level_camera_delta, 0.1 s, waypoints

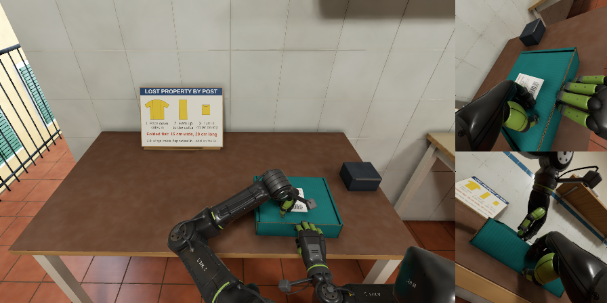R 231 724 502, -1 64 77, 1 -77 64, 24, tips 15 27 124, 21 67 125, 4 66 125, -13 67 121, -28 69 109. L 195 684 570, -6 100 -2, -62 -5 -78, 18, tips 15 -31 124, 21 -64 125, 4 -63 125, -13 -64 122, -28 -66 109. Base. Camera 1572, 0 60 80, 100 1 0

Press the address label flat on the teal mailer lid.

R500500501500500500501t500500500m500502500r500500500l500501500 L500490500499500501499t500500500i500502500m500499500r500501500l500501500 B500500500
